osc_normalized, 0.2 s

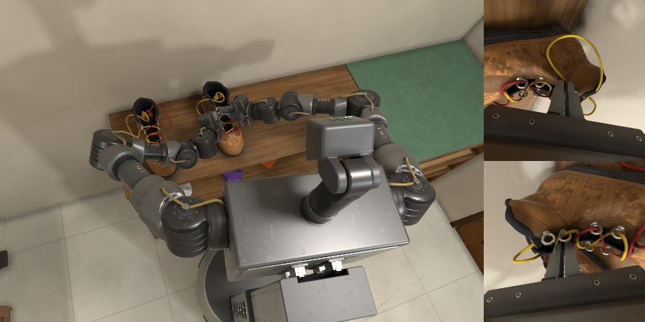R 594 97 149, 43 72 -55, -49 -32 -81, 4. L 579 133 145, 85 -26 -46, 53 33 78, 4. Base. Camera -100 242 1196, 41 -16 -90, -16 -98 10

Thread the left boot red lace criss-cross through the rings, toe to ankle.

[0.000, 0.000, 0.000, 0.000, 0.000, 0.000, 1.00, 0.001, -0.004, 0.000, 0.000, 0.000, 0.000, 0.65, 0.000, 0.000, 0.000]
